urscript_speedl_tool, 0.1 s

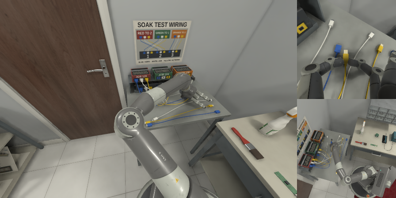R 348 519 604, 54 76 37, 65 -10 -75, 9, tips 0 -19 158, 30 125 157, 0 13 160, -30 127 155. Base. Head 17 41. Camera 558, 1 67 74, 100 -1 0

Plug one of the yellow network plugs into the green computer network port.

speedl(in_tool([0.023, 0.032, -0.187, 0.43, 0.12, -0.44]), a=5)
rq_move(255)
set_thumb([0.000, 0.000, 0.000])
set_index([0.000, 0.000, 0.000])
set_middle([0.000, 0.000, 0.000])
set_ring([0.000, 0.000, 0.000])
set_base([0.000, 0.000, 0.00])
set_head([0.00, 0.00])
